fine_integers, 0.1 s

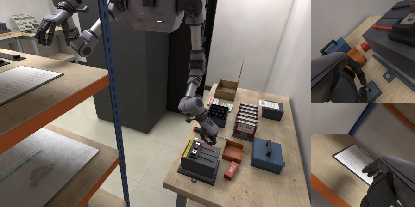R 536 -224 543, 26 -1 -97, 97 5 26, 96, tips 15 -12 123, 26 105 124, 5 106 125, -16 106 122, -40 102 103. L 318 428 34, 0 0 -100, -22 -98 0, 0, tips 14 -36 109, 21 -53 110, 5 -45 63, -12 -43 56, -28 -40 51. Base. Camera 1144 476 755, -79 -33 -52, -39 92 0
53592,-22363,54290,20180,21274,2486,9600,1501,-1204,12306,2592,10542,12444,500,10633,12532,-1610,10618,12174,-3972,10202,10319,31849,42849,3423,-31177,3463,-32,0,1430,-3616,10856,2141,-5336,11001,500,-4513,6257,-1177,-4285,5578,-2769,-3988,5066,0,0,0

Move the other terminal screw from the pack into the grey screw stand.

53593,-22365,54291,20182,21274,2486,9600,1499,-1201,12307,2592,10539,12445,500,10631,12533,-1610,10615,12175,-3972,10200,10320,31849,42850,3223,-31180,3444,-38,0,1830,-4716,10256,2046,-4333,10376,500,-4434,6309,-1167,-4289,5571,-2738,-3956,5087,-8,3,1
